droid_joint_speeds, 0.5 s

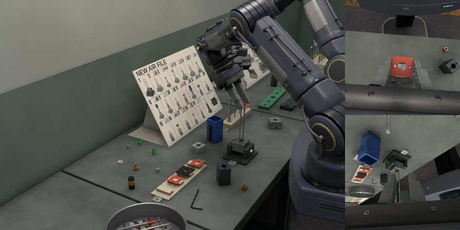R joints 29 36 8 83 2 83 42, 427 -300 185, -30 55 -78, -88 -48 0, 21. L joints -37 65 5 63 0 95 36, 363 -118 200, -57 11 -82, 19 98 0, 37. Torso joints 541. Base. Camera 77 1126 721, 36 -84 -41, -92 -39 -2

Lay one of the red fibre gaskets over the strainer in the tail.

[0.00, 0.00, 0.00, 0.00, 0.00, 0.00, 0.00, 0.80, 0.07, 0.27, -0.04, 0.05, -0.05, -0.31, -0.09, 0.70, 0.000, 0.000, 0.000, 0.000]
